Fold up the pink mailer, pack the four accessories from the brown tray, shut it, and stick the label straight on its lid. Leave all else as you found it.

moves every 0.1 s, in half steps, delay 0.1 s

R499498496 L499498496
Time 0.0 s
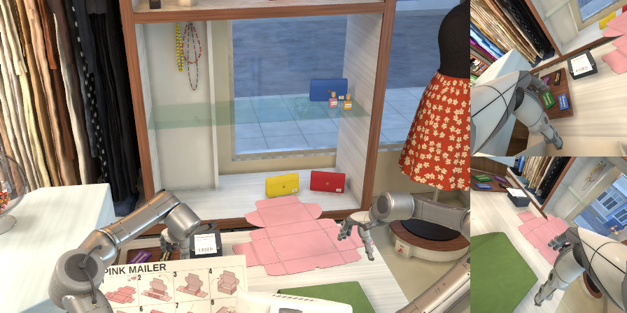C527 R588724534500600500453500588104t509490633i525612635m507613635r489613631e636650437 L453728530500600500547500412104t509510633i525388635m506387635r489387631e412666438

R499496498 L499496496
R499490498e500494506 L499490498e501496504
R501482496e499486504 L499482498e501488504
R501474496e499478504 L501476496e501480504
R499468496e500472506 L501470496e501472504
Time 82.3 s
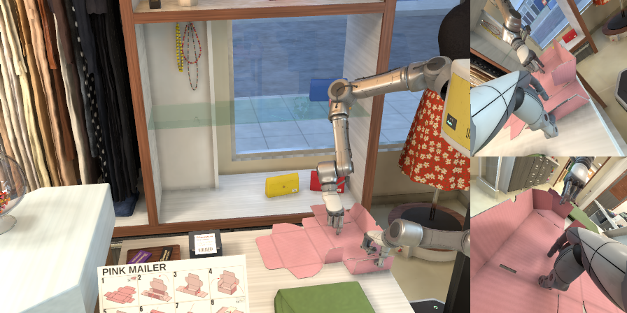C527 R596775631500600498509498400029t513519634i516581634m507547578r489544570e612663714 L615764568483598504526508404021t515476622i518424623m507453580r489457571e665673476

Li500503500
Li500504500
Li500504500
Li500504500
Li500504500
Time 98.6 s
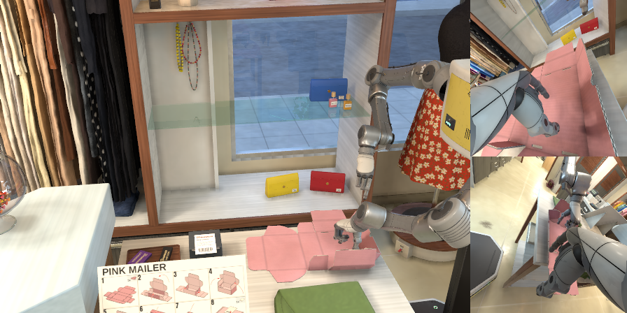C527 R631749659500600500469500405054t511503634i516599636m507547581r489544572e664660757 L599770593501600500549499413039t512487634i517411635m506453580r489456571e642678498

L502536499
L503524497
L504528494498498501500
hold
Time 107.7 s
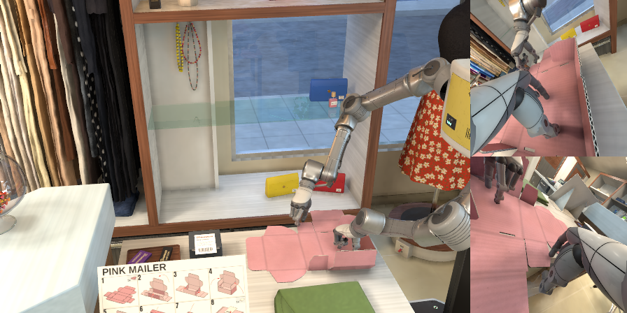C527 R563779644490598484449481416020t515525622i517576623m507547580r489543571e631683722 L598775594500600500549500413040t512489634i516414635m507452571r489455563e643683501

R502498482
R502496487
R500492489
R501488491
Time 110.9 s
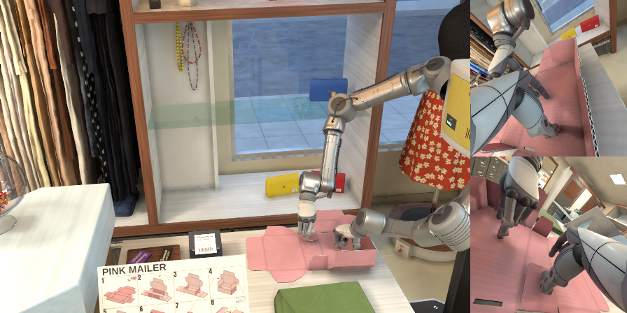C527 R565772611493596471478470407020t515525622i517576623m507547580r489543571e610672700 L598775593500600500549500413040t512489633i516414634m507452571r489454563e643683501

R501478549521494488500 Lm500500502
R500492540523492481500 Lt500496501
R497502533523490477500t500501500 Lr500500501
R494504530525488476500
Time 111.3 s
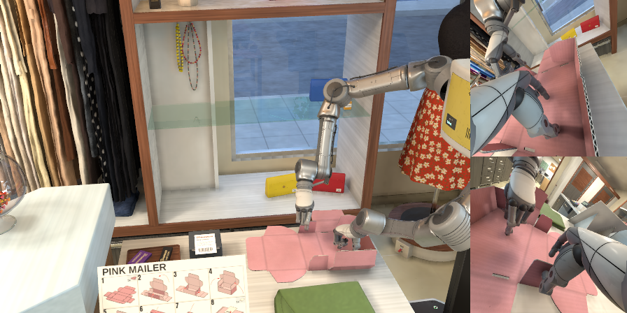C527 R566767622502599484480484403021t515525622i517576623m507547580r489543571e603655699 L598775594499600501549501413040t512490633i516414635m507453573r489455565e644684501

R493502528526488478500e470458398 Lt500495500i500503500
R495500517516494486500e486482439 Lt500493500i500505500m500500499r500500499
R500500506507498495500e494494472 Lt500492500m500500497r500499497
R501500502 Lt500493500
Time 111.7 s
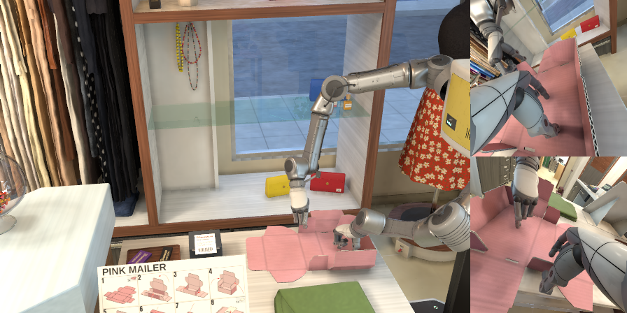C527 R566768628517599499485502401020t516525622i517576623m507547580r489543571e596645681 L598775593500600500549501413040t512489634i516414635m507453574r489455565e643683501

Lt500493500m500499497r500499498
Rt500502500i500498500 Lt500494500i500504500
Rt501505500i501495500 Lt500494500m500499500
Rt501505500 Lt500495500i500503500m500500501r500500501
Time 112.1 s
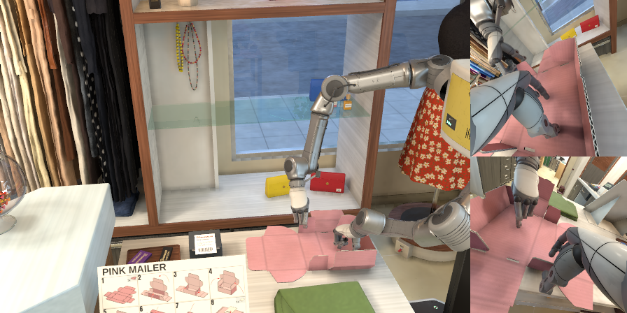C527 R566768629517599500485503401019t516526622i517576623m507547580r489543571e596644680 L598775594500600500549501413040t512489634i516414635m507452570r489454562e643683501

Rt501505500i501495500 Lt500495500m500501502r500501501
Rt501505500i500495500
Rt501505500i500495500 Lt500496501r500501501
Rt501505500i500495500 Li500502501m500500501
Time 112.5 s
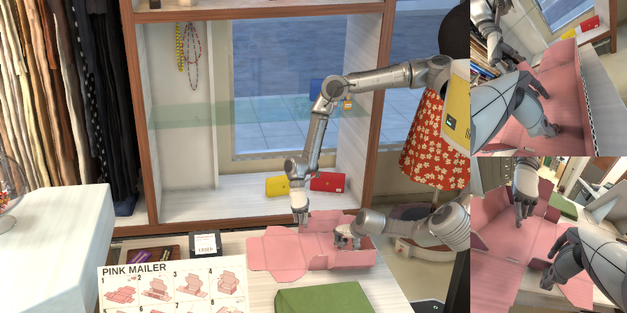C527 R566768629517599500486503401010t517532622i518570624m507547580r489543571e596644680 L598775594500600500549500413040t512489633i516414634m507452571r489455563e643683501

Rt501505500i501495500 Lr500500501
Rt501505500i501495500 Lt500494500i500504500
Rt500500499i501495500 Lt501490500i501508500m500500499r500499499
Rt500499500i500495500 Lt501489500i501509500m500499497r500499498
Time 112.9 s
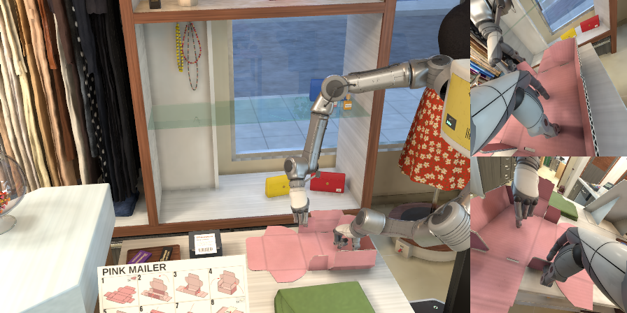C527 R566768629517599500486503401002t517537623i519564624m507547580r489543571e596644680 L598775594500600500549500413040t512489634i516414635m507452572r489455564e643683501

Ri500495500 Lt501489500i501508500m500500497r500499497
Ri500495500 Lt501490500m500499497
Rt500503499i500498499 Lt500491500i500506500r500499498
Rt501514495i502489493m500500498r500500498 Lt500492500
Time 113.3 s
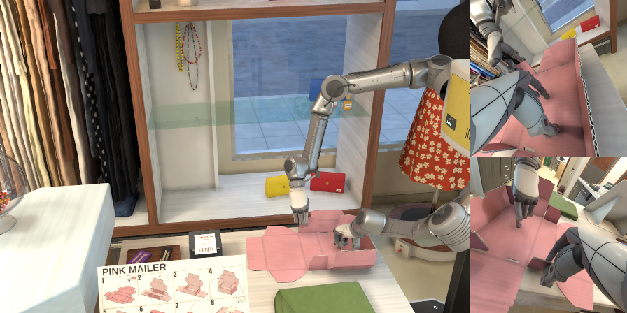C527 R566768629517599500486503401000t517536623i519558624m507547580r489543571e596644680 L598775593500600500549500413040t512489634i516414635m507452569r489454562e643683501

Rt503524490i505481487m500500496r500500497 Lt500493500i500505500
Rt504530485i506477482r500500497 Lt500493500m500500501r500501501
Rt503529485m500500497r500500497 Lt500494500m500501501
Rt503528485i505477483m500500497r500500497 Lt500494500i500504500m500501502
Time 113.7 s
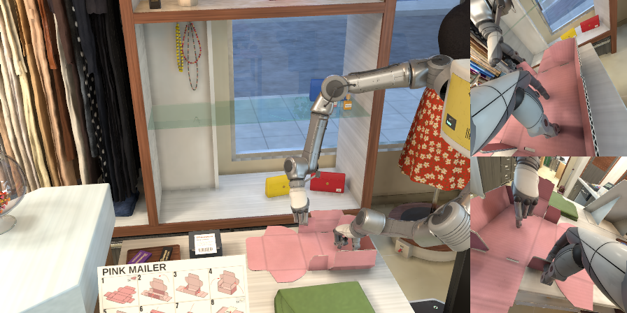C527 R566768628517599500486503401000t518540622i520554621m507547577r489543569e596644680 L598775594500600500549500413040t512489634i516414635m507451568r489453561e643683501

Rt503528486m500500497r500500497 Lt500494500r500500501
Rt503528486m500500497r500501497 Lt500495500
Rt503527486m500500497r500501497 Lt500495500i500504500m500500501r500500501
Rt503527486i505476482m500500497r500501497 Lt500496500i500503500r500501502
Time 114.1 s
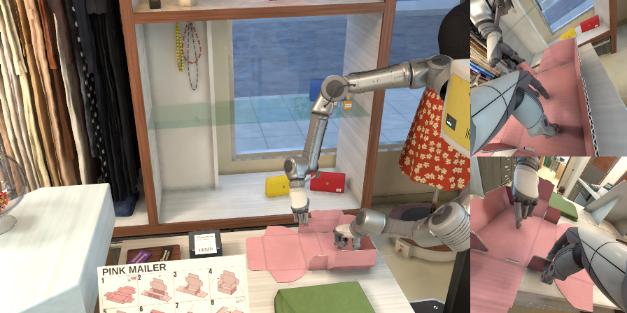C527 R566767628517599500486502401000t518541622i520554622m507548573r489544565e596644680 L598775593500600500549500413040t512489634i516414635m507452570r489454562e643683501

R503500503t503527485m500500497r500501497 Lm500500502
R514494503t503527485m500500497e503496520 Lt500496501i500502501
R526486501503502501500t503527485i505476481m500501498r500501499e507490542 Lt500497501m500500502r500500501
R535484502501502504500t503527485m500501498r500502499 Lr500500502
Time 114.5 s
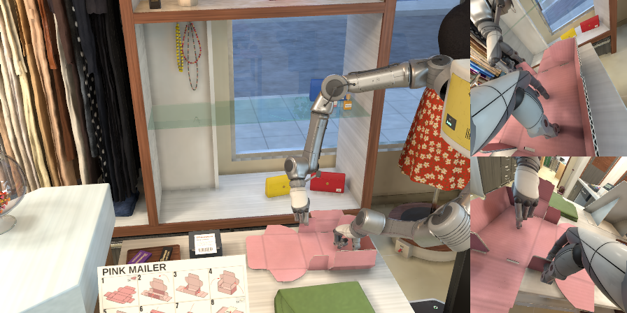C527 R566767628517599500486502401000t518541622i520555622m507548569r489545561e596644682 L598775593500600500549500413040t512489633i516414634m507452572r489455564e643683501

R539486501499502504500t503527485 Lt500494500i500504500r500500501
R542490498500504506500t503527486 Lt500490500i500507500m500500499r500500499
R544494493501504508500t503526486 Lt501488500i500509500m500500497r500499497
R546500492500504513500t503526486 Lt501488500i500508500
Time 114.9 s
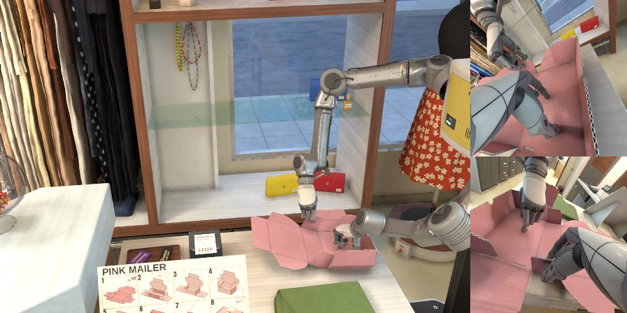C527 R573764628512599500483502401000t518541622i520555622m507549567r489547560e599644694 L598775594500600501549501413040t512490634i518415635m507452573r489455565e643683501

R548506491499506515500t503526486 Lt500489500i499507500m500500497r500499497
R546512492499506515500t503527486 Lt500490500i499506500m500499498
R542518491498506518500t503527486 Lt500491500m500499498
R537524491498506518500t503527486 Lt500491500i499505500
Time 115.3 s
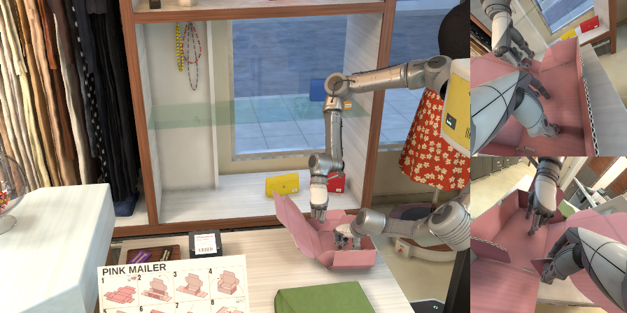C527 R581765627501600501479501402000t518541622i520555622m507549567r489547560e609656712 L598775594500600501549501413040t512490634i518415635m507452569r489454561e644683501

R535528492498506518500t503527487 Lt500492500
R525528493498504513500t503527487 Lt500492500i499504500m500500501
R517528494496502508500t503527487 Lt500493500r500500501
R507526495t503527487 Lt500493500m500501501
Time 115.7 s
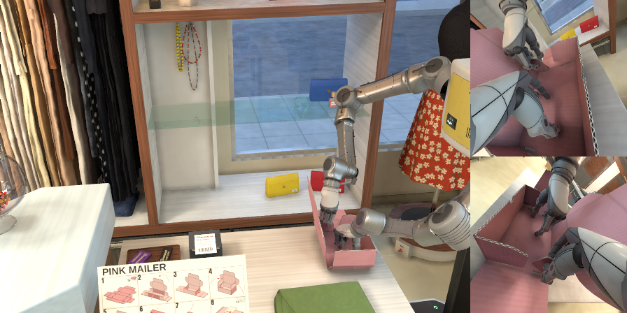C527 R588768626488599501475498403000t518541621i520555622m507549567r489547560e622673720 L598775594500600501548501413040t512490634i517415635m507451568r489454561e643683502

R501524497498500501500t503527487 Lt500494500i499503500m500501501
R496518499t503527487 Lt500494500m500501501r500501501
Rt503527487i506475480 Lt500494500m500500501
Rt503528486i505476482 Lt500495500m500500501
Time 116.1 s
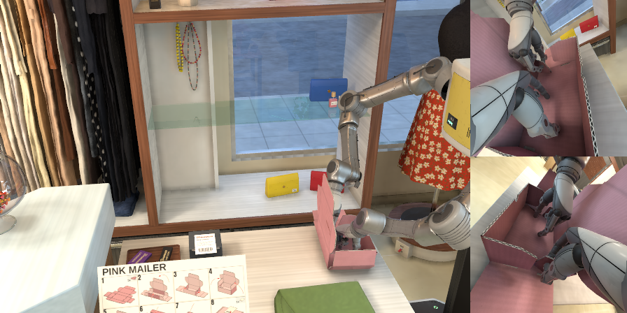C527 R589771625485599500475496403000t518541621i520555622m507549566r489547560e626678720 L599775594499600500548501412040t512489634i517414635m507452570r489454562e643683502

Rt503528486 Lt500495500i499503500m500500501r500500501
Rt503528486 L503522490t500496500m500500501
Rt503528486 L503488490t500497500i499500500m500500503r500501503e496486489
Rt503528486 L501444491t500501500i499497500m500500506r500501505e485458476
Rt503528486 L499406498t499505500i500492500m500501508r500502507
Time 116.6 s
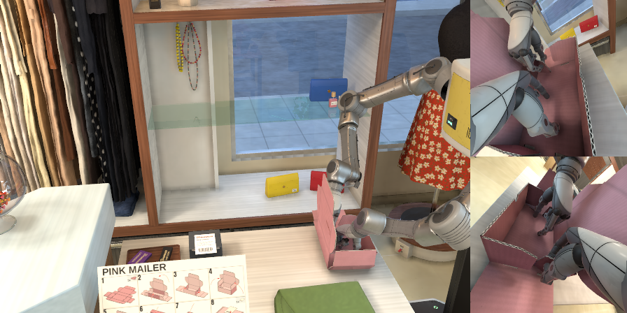C527 R588771625485599500475496403000t518541621i520555622m507549566r489547560e626678721 L599774592500600500549500413037t513486634i517414635m507452572r489455564e643682501

Rt503528486 L505398496t499505500m500500506r500501506
Rt503528486 L510400486500498500500
Rt503528486 L513406472500494500500m500500501
Rt503528486 L519412459499492498500
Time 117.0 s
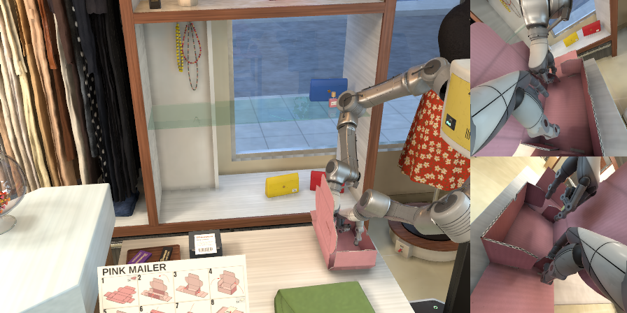C527 R588771625486599500475496403000t518541621i520554622m507549566r489547560e625678721 L599753591499600500550500413045t512491634i517407635m507453580r489457571e640669493

Rt503528486 L521418448502492499500
R503514501t503528486 L525432434505486502500
Rt503528486 L528452420506482504500
Rt503528486 L531474408509478507500e598488430
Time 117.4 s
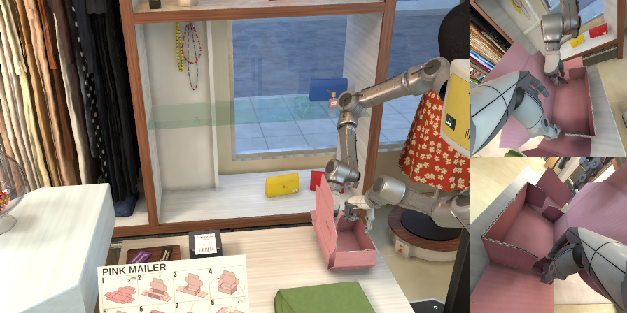C527 R588771625486599500475496403000t518541621i520554622m507549566r489547560e625677721 L604736580498600502557503418046t512492634i517407635m507453580r489457572e648658480

Rt503528486 L531492404512474510500e619502434
Rt503528486 L530500402513472512500
Rt503528486 L530504402513472512500
Rt503528486 L530504402513472512500
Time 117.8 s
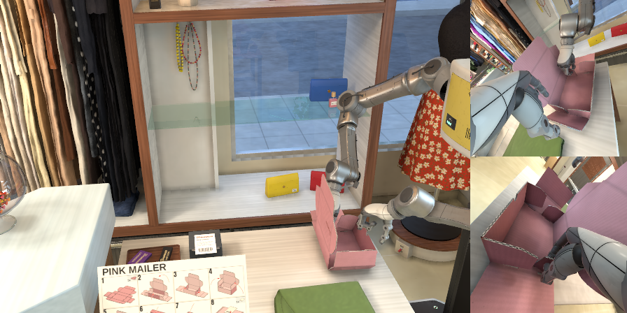C527 R588771625486599500475496403000t518541621i520554622m507549566r489547560e625677721 L609732559489599509571514431046t512492634i517406635m507453580r489457572e674657465

Rt503528486 L529504409510474511500
Rt503528486 L520504444506484506500
Rt503528486 L508502480
Rt503528486
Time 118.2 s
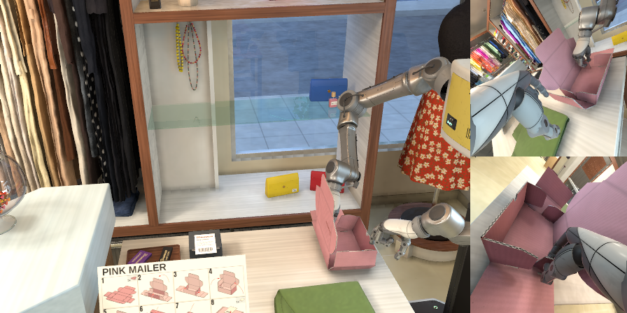C527 R588771625485599500475496403000t518541621i520554622m507549566r489547560e625677721 L615732542481597514580524445046t512492634i517406635m507453580r489457572e698658459

Rt503528486
Rt503528486
Rt503528486
Rt503528486 L501500502
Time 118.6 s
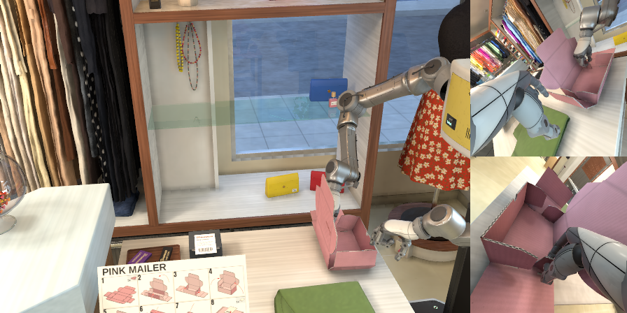C527 R588771625486599500475496403000t518541621i520554622m507549566r489547560e625677721 L615732541480597514580524445046t512492634i517406635m507453580r489457572e699658459

Rt503528486 L501500504
Rt503528486
Rt503528486 L501500502
Rt503528486
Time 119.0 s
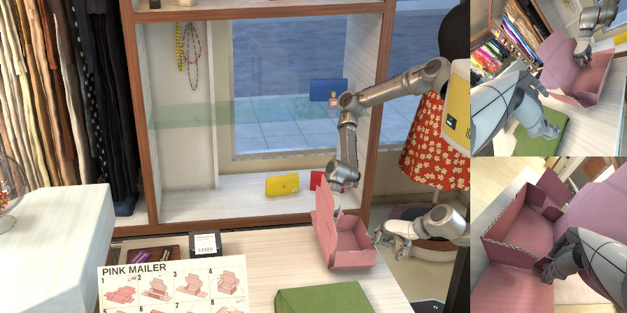C527 R588771625486599500475496403000t518541621i520554622m507549566r489547560e625677721 L615732542480597514580524445046t512492634i517406635m507453580r489457572e699659459

Rt503528486
Rt503528486 Lt500501500i500499501m500500501
Rt503528486 Lt499504501i502494501m499499512r500501505
Rt503528486 Lt498511501i505488501m498490534r499499526
Rt503528486 Lt498515499i506488500m499460549r498471553
Rt503528486 Lt498513499i506488499m500444541r499441552
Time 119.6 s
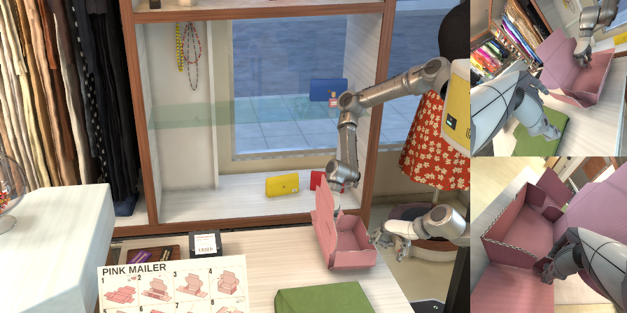C527 R588771625486599500475496403000t518541621i520554622m507549566r489547560e625677721 L615733542480597514580524445061t510500635i520396636m506449606r488458590e699659459

Rt503528486 Lm502453519r501441530
Rt503528486 Lm502474502r501460506
Rt503528486 Lt500501500m501486499r501481499
Rt503528486 Lm500492500r500490499
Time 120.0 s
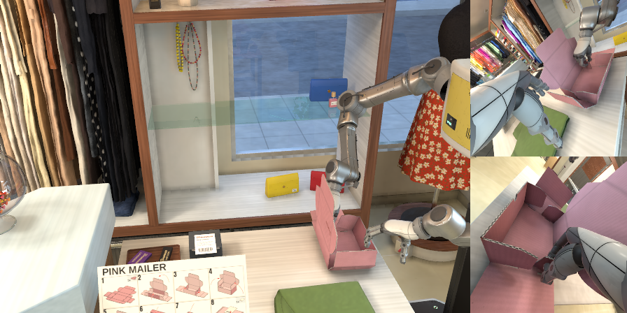C527 R588771625486599500475496403000t518541621i520554622m507549566r489547560e625677721 L615733542480597514580524445103t509510633i525388635m507393635r489393632e699659459

Rt503528486
Rt503528486 L501508502t501495501i500505501m500507500r500504500
Rt503528486 L501524502t501491501i500509501m500512500r500509500
Rt503528486 L502536499t502489500i500511500m500512500r500511500
